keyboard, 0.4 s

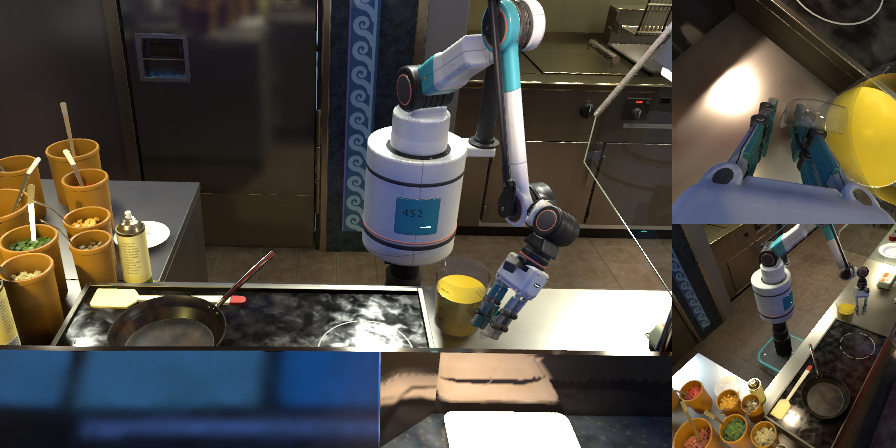R 350 859 1067, -50 83 -27, -47 1 88, 26. Camera 862, 1 50 87, 100 -3 0

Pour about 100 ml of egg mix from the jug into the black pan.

> a5 f7 s3
